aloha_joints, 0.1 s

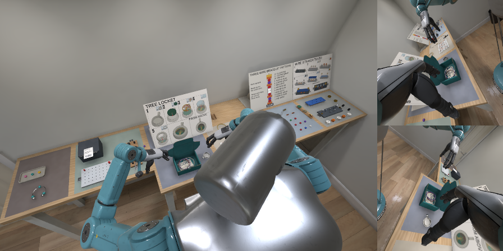R joints 33 41 -24 119 71 -86 -23, 407 -172 191, 0 0 -100, 36 93 0, 96, tips 15 -12 123, 21 105 124, 4 104 126. L joints 36 40 -27 116 73 -86 -26, 416 167 192, 0 0 -100, -30 95 0, 96, tips 15 10 123, 21 -105 124, 4 -105 125. Torso joints 360. Base. Camera -36 188 966, 61 -25 -75, -38 -93 0
[0.635, 0.699, -0.474, 2.026, 1.273, -1.494, -0.452, 1.00, 0.015, 0.010, 0.123, 0.021, -0.105, 0.124, 0.004, -0.105, 0.125, 0.568, 0.707, -0.418, 2.085, 1.240, -1.495, -0.400, 1.00, 0.015, -0.012, 0.123, 0.021, 0.105, 0.124, 0.004, 0.104, 0.126, 0.360, 0.000, 0.000, 0.000]

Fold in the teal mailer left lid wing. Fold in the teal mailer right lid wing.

[0.710, 0.652, -0.530, 1.936, 1.313, -1.526, -0.617, 0.79, 0.015, -0.006, 0.124, 0.021, -0.094, 0.125, 0.004, -0.092, 0.125, 0.652, 0.664, -0.482, 1.993, 1.280, -1.526, -0.563, 0.85, 0.015, -0.001, 0.124, 0.021, 0.094, 0.125, 0.004, 0.093, 0.125, 0.360, 0.000, 0.000, 0.000]
